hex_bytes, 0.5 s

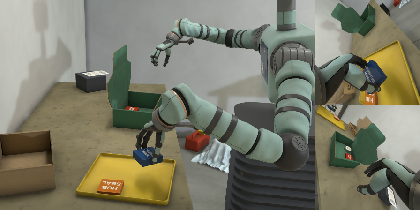R 27 364 1577, -15 98 -10, -81 -17 -56, 36, tips 13 15 105, 18 64 105, 4 64 105. L -10 447 856, -20 97 -11, 49 0 -87, 56, tips 13 -4 105, 18 -72 106, 4 -72 105. Base. Camera 537, 1 34 94, 100 -4 0

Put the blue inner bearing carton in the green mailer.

7FD8038038008008008EC800800800800800800800800800A602C26F38608309B67F2800800800800800800800800800800800800
